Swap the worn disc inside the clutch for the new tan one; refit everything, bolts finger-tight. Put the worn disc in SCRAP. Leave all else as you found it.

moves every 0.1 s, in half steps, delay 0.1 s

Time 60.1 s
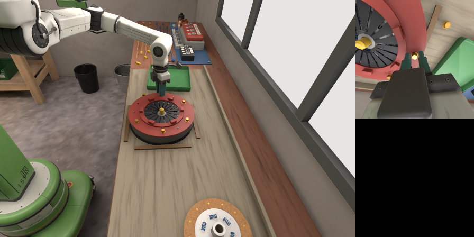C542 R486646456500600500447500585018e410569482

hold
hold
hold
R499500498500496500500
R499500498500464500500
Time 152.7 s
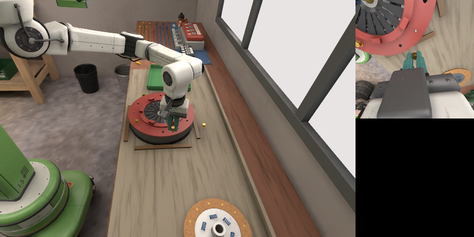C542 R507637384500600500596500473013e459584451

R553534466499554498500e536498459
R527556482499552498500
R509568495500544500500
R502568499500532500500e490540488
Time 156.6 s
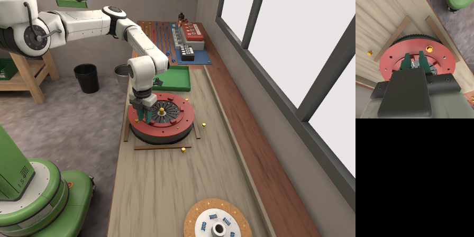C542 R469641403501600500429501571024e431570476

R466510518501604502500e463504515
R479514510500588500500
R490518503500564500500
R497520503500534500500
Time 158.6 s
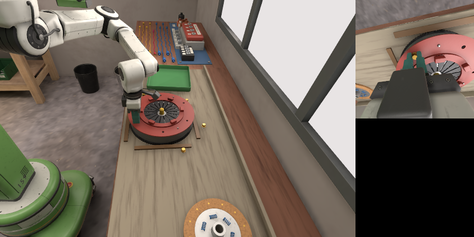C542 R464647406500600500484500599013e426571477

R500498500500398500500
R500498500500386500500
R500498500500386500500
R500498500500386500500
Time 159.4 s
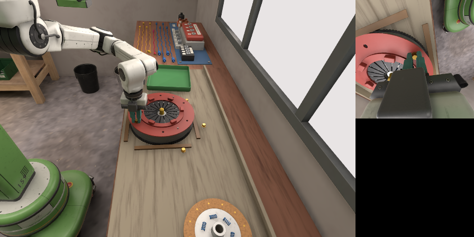C542 R464647406500600500402500482013e416593473

R498498501500386500500e486536486
R498498501500386500500e495512497
R497498500500386500500e499504498
R497498500498386501500e500500500
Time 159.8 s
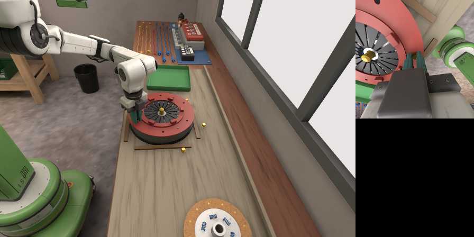C542 R464646406501600500447500416013e414598471

R497498500498386501500e501496502
R497498500500386500500e501496502
R497498500500386500500e501494502
R497498500500388500500e500500500
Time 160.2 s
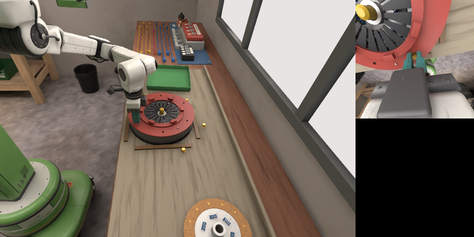C542 R464646406501600500536500407013e414598471

R497498500498388501500e500500500
R497498500498386501500e501498502
R499498498498386501500e500500500
R499498498500386500500e499504498
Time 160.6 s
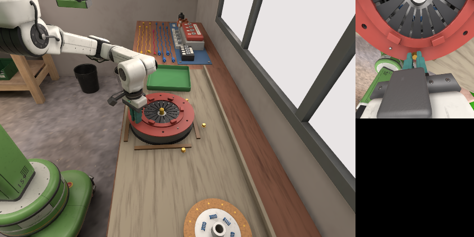C542 R464646406500600500588500453013e414598471

R499498498500386500500e500500500
R499498498500386500500e494516492
R499498498500412500510
R499498498500454500500
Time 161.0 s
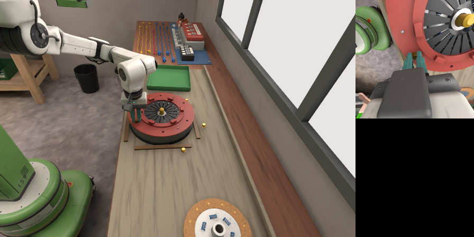C542 R464646406500600500596500527013e413601469

hold
hold
hold
hold
R500500500500524500500
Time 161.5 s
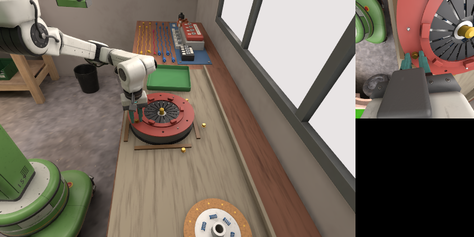C542 R464646406500600500595500532023e413602469

R500500500500568500500e515460521
R500500500500600500500
R500498500500610500500
R500498500500610500500e522440520
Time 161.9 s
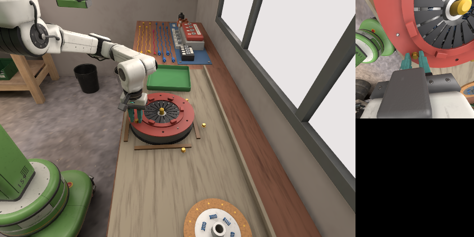C542 R464646406500600500596500472023e416593473

R500498500500612500500
R500500500498612501500
R500500500498612501500e522444513
R500498500500612500500
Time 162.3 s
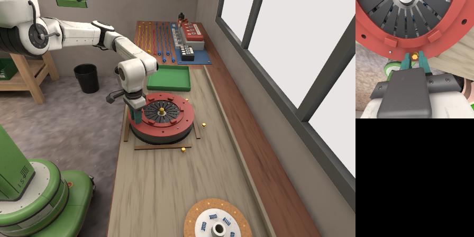C542 R464646406500600500546500411023e421581476

R500498500500612500500
R499500498500610500500
R500500500500610500500
R500500500500612500500e511476501
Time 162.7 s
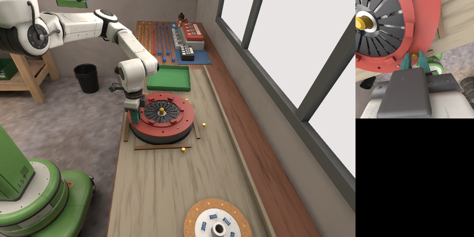C542 R464646406500600500459500409023e426571477

R500498500500612500500e506486500
R500498500500612500500e497506500
R500500500500612500500
R500500500500612500500e498502501
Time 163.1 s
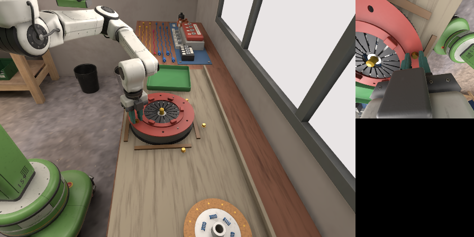C542 R464646406500600500410500457023e426570477

R500498500502612499500e503496500
R499500498500612500500e499508498
R500500500500612500500e501494502
R500500500500612500500e496506501
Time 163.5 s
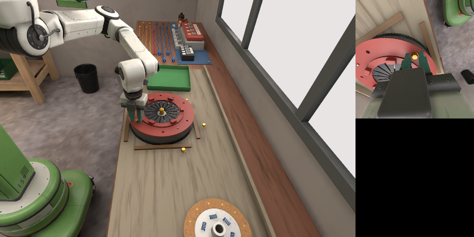C542 R464646406500600500411500545023e426570477

R500498500500612500500
R499500498500612500500e497502503
R500500500500612500500e500500500
R500500500500610500500e496508501
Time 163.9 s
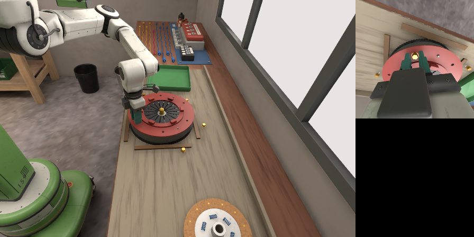C542 R464646406500600500470500595023e426570477

R500498500500612500500e498500501
R499500498500588500500
R500500500500544500500e501494502
R500500500500512500500
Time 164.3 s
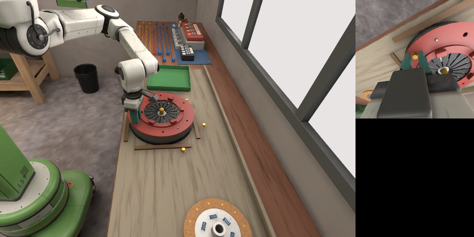C542 R464646406500600500520500598023e427569477

hold
hold
R500498500500500500485
hold
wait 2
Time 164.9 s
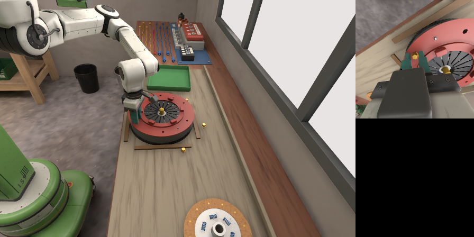C542 R464646406500600500520500598023e427569477

hold
hold
hold
hold
R499500498500492500500
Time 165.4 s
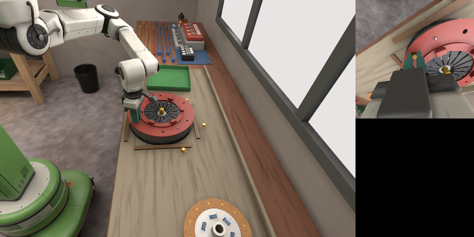C542 R464646406500600500520500598013e427569477

R499500498500456500500
R499500498500414500500
R500500500500392500500
R500500500500388500500
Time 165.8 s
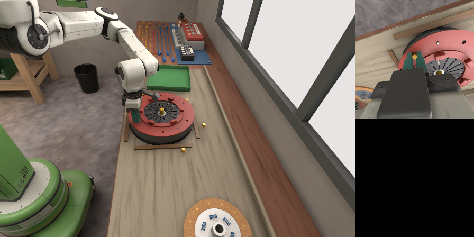C542 R464646406500600500480500598013e424575477

R500500500499388498500
R499500498499388498500
R499500498500388500500
R499500498500388500500
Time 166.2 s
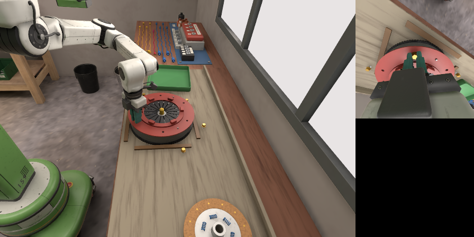C542 R464646406500600500410500544013e419586475

R499500498500388500500
R500500500500388500500e481544487
R499500498500390500500e491522495
R499500498499388498500e496504501
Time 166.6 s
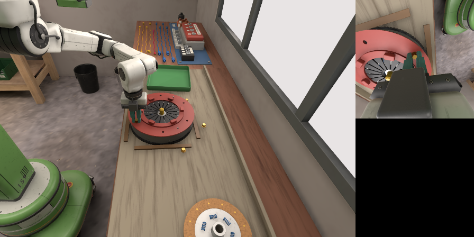C542 R464646406500600500403500475013e416595472

R499500498499388498500e497498503
R497500500498388501500e496506498
R497500500498388501500e499502498
R499500498498388501500e501496502
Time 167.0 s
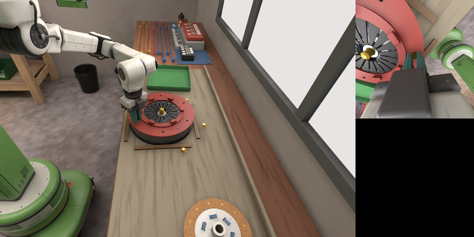C542 R464646406500600500460500408013e415595472

R499500498500390500500e499502498
R499500498500390500500e500500500
R499500498498388501500e496506498
R499500498498388501500e497504500
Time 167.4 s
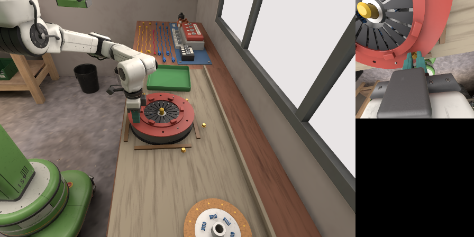C542 R464646406500600500528500404013e415595472

R499500498500388500500e501496504
R499500498500388500500e500500503
R499500498500388500500e497504500
R499500498499388498500e500494503
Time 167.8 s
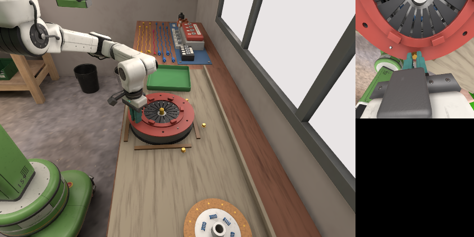C542 R464646406500600500589500454013e416595472

R499500498499388498500e495508497
R499500498500396500510
R499500498500432500500
hold
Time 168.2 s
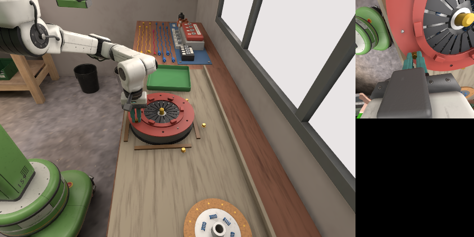C542 R464646406500600501595500530013e414599470

hold
hold
hold
R500498500500508500500
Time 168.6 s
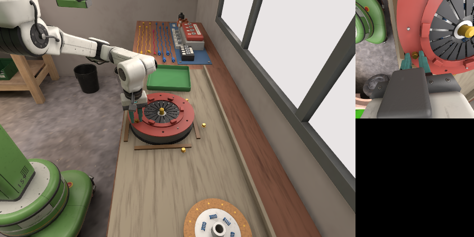C542 R464646406500600500595500532023e414600470

R500500500500544500500
R500500500500584500500e517450523
R501500502500606500500
R500498500500612500500
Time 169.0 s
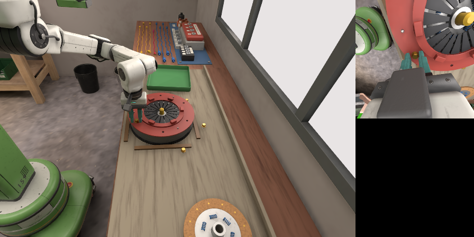C542 R464646406500600500598500482023e417592474

R500500500498612501500
R500498500498612501500e523442515
R500500500500612500500
R500500500500612500500
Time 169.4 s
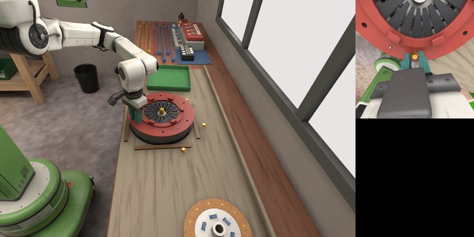C542 R464646406500600500555500416023e422580477

R500500500500612500500e522446508
R498498501500612500500
R500498500500612500500
R500500500500610500500e506488500
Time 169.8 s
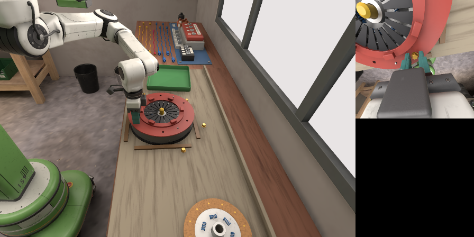C542 R464646406500600500487500401023e426570477

R500500500500610500500e500500500
R499500498500612500500e496508501
R500500500500612500500e501494502
R500500500500612500500e500500500
